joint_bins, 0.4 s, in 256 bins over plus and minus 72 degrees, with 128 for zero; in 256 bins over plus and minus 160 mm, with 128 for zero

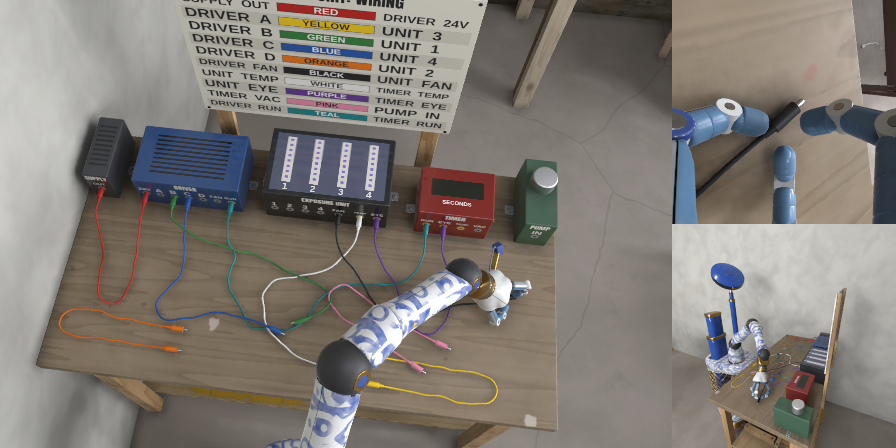R joints 4 42 -39 80 2 38 103, 575 -388 15, 16 -55 -82, -71 -64 29, 27, tips 0 -21 132, 19 11 133, -18 11 132. Torso joints 368. Base. Camera 46 -51 1478, 41 4 -91, 12 -99 0

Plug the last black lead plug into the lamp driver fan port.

129 130 128 128 129 126 128 30 128 132 128 125 127 128 131 126 128 128 128 128 128
